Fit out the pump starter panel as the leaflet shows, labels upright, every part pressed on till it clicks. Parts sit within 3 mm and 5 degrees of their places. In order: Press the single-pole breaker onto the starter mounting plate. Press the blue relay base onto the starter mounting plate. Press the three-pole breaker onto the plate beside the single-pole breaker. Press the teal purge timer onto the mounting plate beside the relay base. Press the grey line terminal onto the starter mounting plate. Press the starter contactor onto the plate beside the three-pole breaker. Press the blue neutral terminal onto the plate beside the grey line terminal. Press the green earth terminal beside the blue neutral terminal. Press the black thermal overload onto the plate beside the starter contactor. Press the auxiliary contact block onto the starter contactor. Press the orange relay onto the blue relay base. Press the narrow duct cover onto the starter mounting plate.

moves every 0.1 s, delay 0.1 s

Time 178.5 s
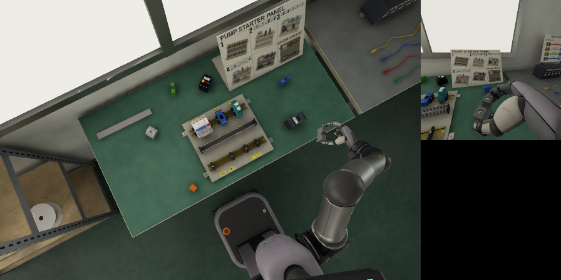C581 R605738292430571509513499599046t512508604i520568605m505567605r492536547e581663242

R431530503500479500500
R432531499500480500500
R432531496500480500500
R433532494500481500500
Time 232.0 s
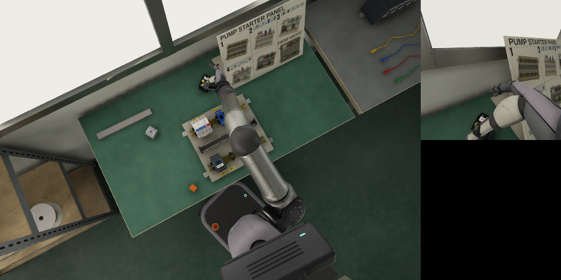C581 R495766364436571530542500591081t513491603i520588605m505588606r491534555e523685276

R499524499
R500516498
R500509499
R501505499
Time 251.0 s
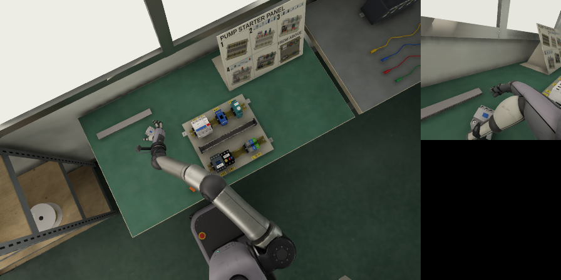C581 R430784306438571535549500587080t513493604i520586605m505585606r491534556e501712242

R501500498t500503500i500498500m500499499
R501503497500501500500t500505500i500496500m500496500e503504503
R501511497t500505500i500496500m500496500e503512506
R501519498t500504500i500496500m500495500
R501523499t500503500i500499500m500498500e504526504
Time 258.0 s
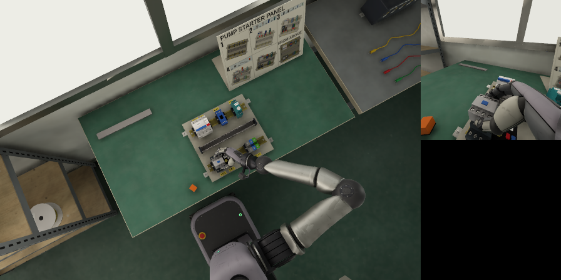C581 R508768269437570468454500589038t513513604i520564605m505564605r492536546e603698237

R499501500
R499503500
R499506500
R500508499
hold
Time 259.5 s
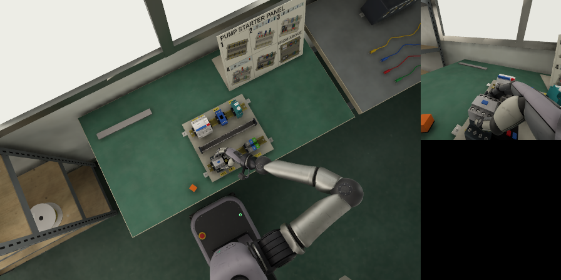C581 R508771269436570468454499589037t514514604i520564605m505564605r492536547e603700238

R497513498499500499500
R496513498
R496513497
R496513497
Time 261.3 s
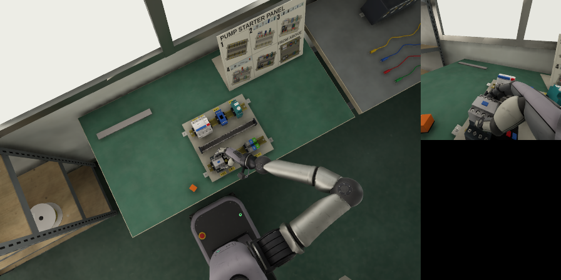C581 R508771269437570467454500589039t512512604i519564605m504564605r492536547e603699238

Rt500497500i500503500m500503500
R500498499t500497500i500504500m500504500
R500489499t501491499i500511500m500510500r500499504
R498478499t501493500i500507500m501507500r500498505
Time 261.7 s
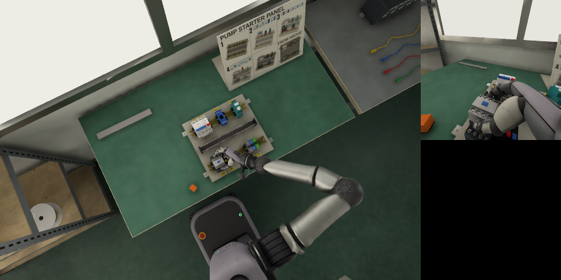C581 R508771269437570467454500589046t512509605i519567605m504567605r492536547e603699238

R492470502500502500500t500496500r500498506
R484469506500506500500t500500501r500499504
R468479513500513500500t500501500i501500500r500500503
R453492518500520500500t500501500
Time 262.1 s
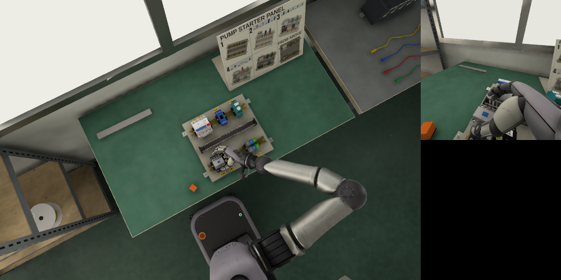C581 R506763269436570469456500590059t512503605i519574605m505574605r492534554e601692236

R440504516500527500500
R434512510500532500500
R437517496500536500500
R446520480500539500500
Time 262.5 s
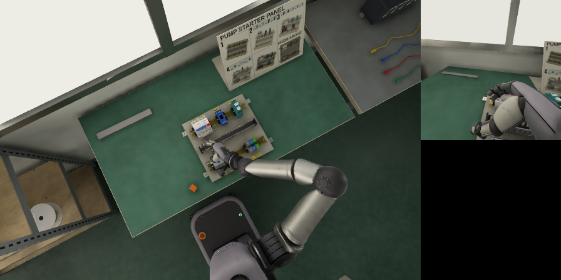C581 R490762276431571486480500598058t512503605i520574605m505574605r492534555e577680247

R460523462500540500500
R475524447501540500500
R490525438501536499500
R500524434501532499500
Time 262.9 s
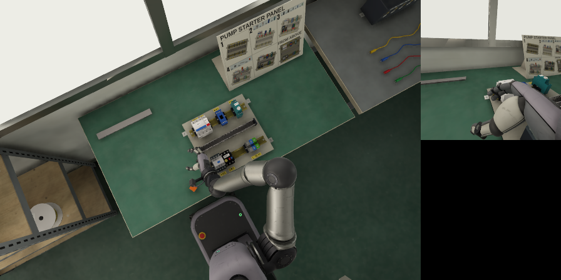C581 R475768269430570515523501597058t512503605i520574605m505574605r492534555e543680252

R507522438501526499500
R509521445501521499500
R510519456500516499500
R509518465500512500500
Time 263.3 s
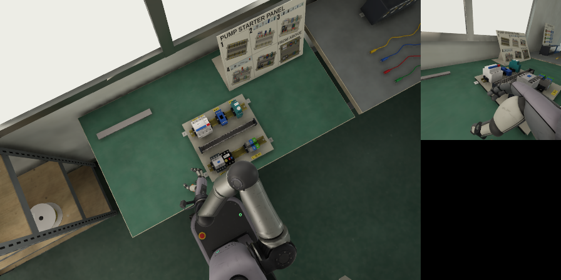C581 R476776250439571536552500586058t512503605i520574605m505574605r492534555e520691251

R506516476500508500500
R504514485
R502510492
R501506496500501500500
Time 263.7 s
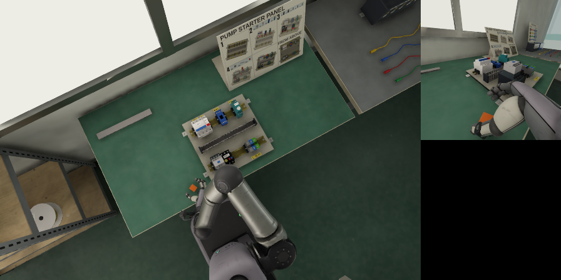C581 R479781241444571543561500579058t512503605i520574605m505574605r492534555e511700249

R501503498
hold
hold
hold
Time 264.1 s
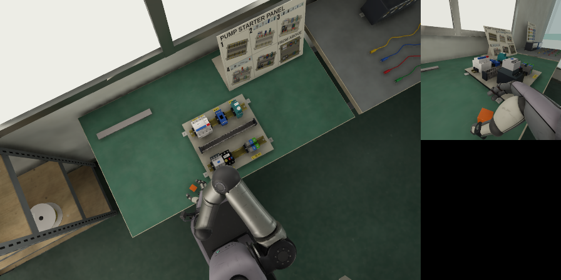C581 R479783240444571543562500579058t512503605i520574605m505574605r492534555e510702248

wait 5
R501501499500498500500t500504500i500495500m500495500
R502503499500495500500
R502510499t500504500i500495500m500495500
R501516500t500504500
R500520500t500505500i499498500m500498500
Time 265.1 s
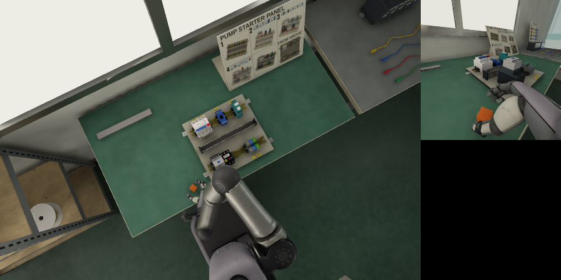C581 R480784240443571541559500581050t513507605i520569605m505569605r492534555e510702249

R499519500t501515498i499492499m500492498r500500498
R500513499t500503500i500498500m500498500r500499500
R500507499t500497500i500502500m500502500r500500501
hold
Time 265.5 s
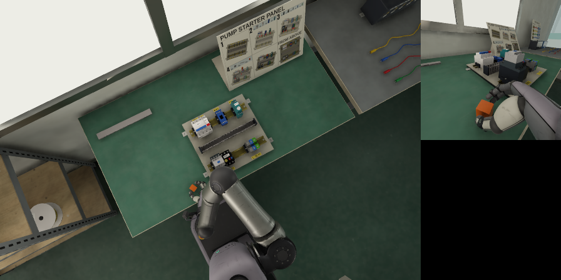C581 R479790240442571541558500581034t513517604i519564605m505564604r492534554e508707248

hold
hold
hold
Rt500505500i500496500m500496500
Ri500495500m500495500
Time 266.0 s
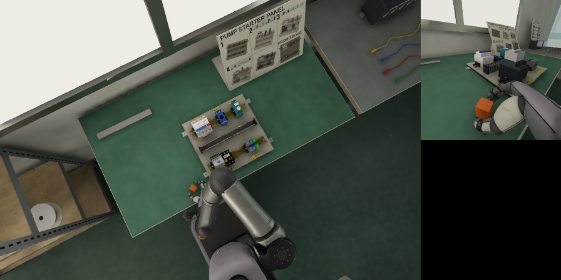C581 R480791240442571541558500581044t513511604i520568605m505568605r492534556e508707248

Rt500505500i500495500
Rt500504500i500495500m500495500
Rt500504500i500495500m500495500
Rt500504500i500495500
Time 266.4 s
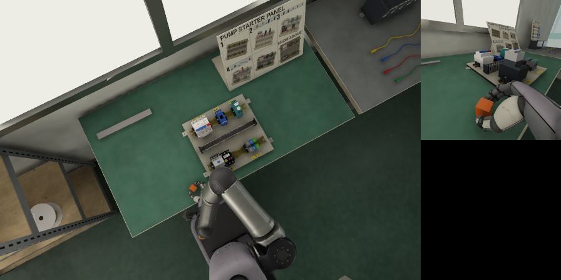C581 R480791240442571541558500581032t513517604i520561605m505561605r492534556e508707248

Rt500504500i500495500m500496500
Rt500504500i500495500m500496500
Rt500504500i500495500m500496500
Rt500504500i500495500m500496500
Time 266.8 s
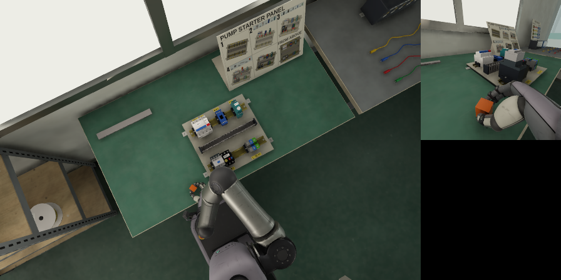C581 R480791240442571541558500581022t513521605i520555605m505556605r492534556e508707248

Rt500499500i500501500m500495500
Rt500508498i500496499m500497499r500500499
Rt501517495i499493497m500495497r500500497
Rt502523492i499489496m500492496
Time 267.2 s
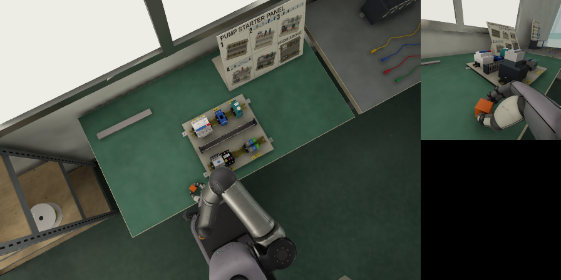C581 R480791240442571541558500581020t513521605i520554605m505554605r492534555e508707248

R500498500r500500498
R500488500t502521493i498489497m500491496r500500498
R501477502m499490496r500500498
R503462507500501500500r500500498
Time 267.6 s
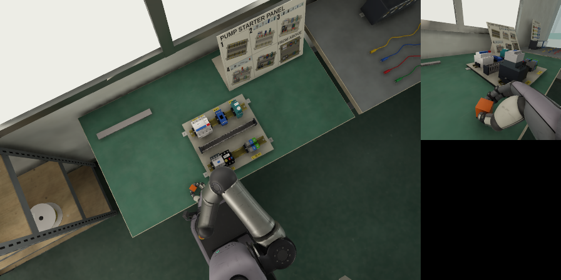C581 R480789240442571541558500581018t513523604i520554605m506554605r492534552e508707248

R506452514501502500500
R510447525500504500500t503521493r500500498
R514448535500506500500
R517453544500508500500
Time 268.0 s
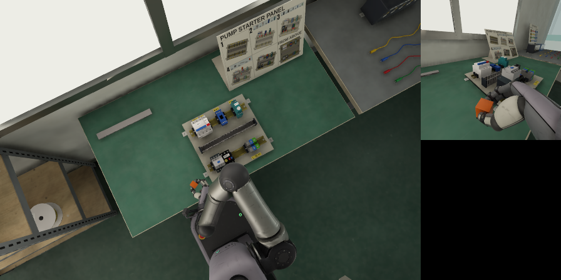C581 R482775245444571542560500580018t513523604i519554605m505554605r492534550e516695250

R520459550500509500500m500491496r500501498
R522465555500510500500
R524471558501510500500
R525476561501511500500
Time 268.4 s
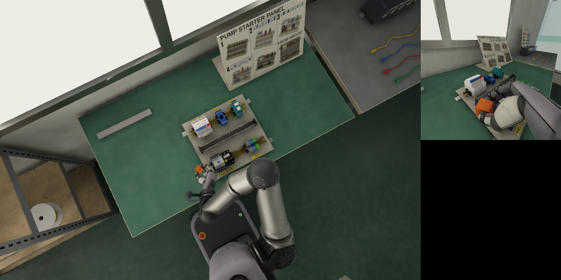C581 R488762262448571547568500574018t513523604i519554605m505554605r492535548e536682252

R525480562501511500500t502521493r500501499
R525484563500511500500
R525487563500511500500
R526490564500511500500e532505501
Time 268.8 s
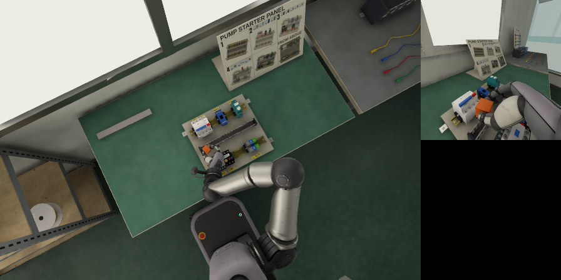C581 R496756282454571553576500565018t513523604i519554605m505554605r492536547e552678252

R526494564500511500500e525509503
R526498564501511500500e518512505
R526503564501511500500
R525510562501511500500
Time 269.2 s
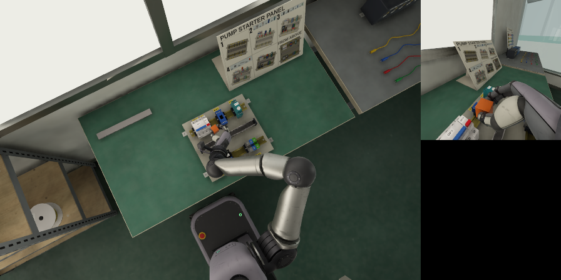C581 R505755303461571558583500555018t513523604i519554605m505554605r492536547e560681253

R523518557500510500500
R516531541500508500500
R509541523
R503544509
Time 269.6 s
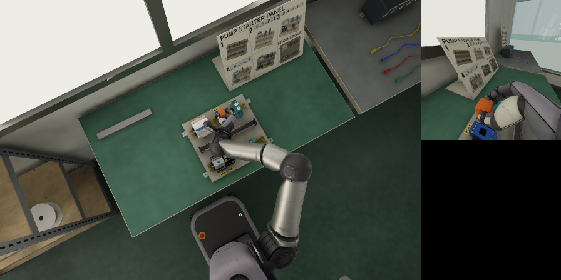C581 R512761320467571562589500546018t513523604i519554605m505554605r492536547e560686256

R501540501
R500531499
R500523498
R499515498
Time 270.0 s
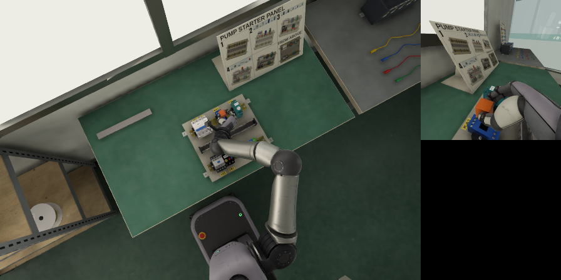C581 R513774322468571563589500545018t513523604i519554605m505554605r492536547e556694259

R499509498
R499505499
hold
R500501499
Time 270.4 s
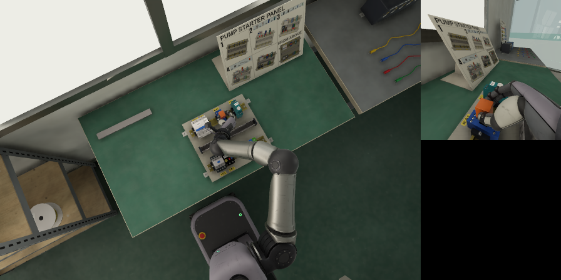C581 R512777321468571563589500546018t513523604i519554605m505554605r492536547e554696260

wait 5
R499498498
hold
hold
hold
R500501498501499501500
R500504498502498501500
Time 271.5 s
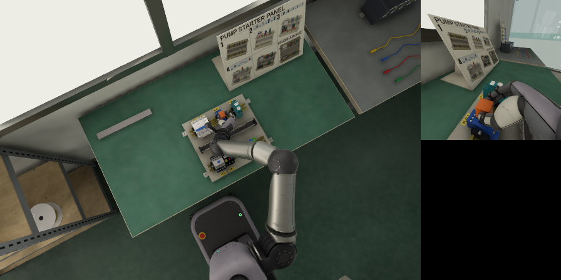C581 R512777321468571563589500546018t513523604i519554605m505554605r492536547e554696260

R500505498502497501500
R499504499
R499502499501498501500
hold
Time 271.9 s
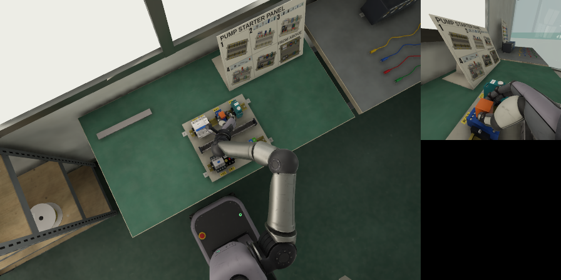C581 R513779321465570563588501548018t513523604i519554605m505554605r492536547e555697261

hold
hold
hold
R499501499501500500500
R500503499502500500500
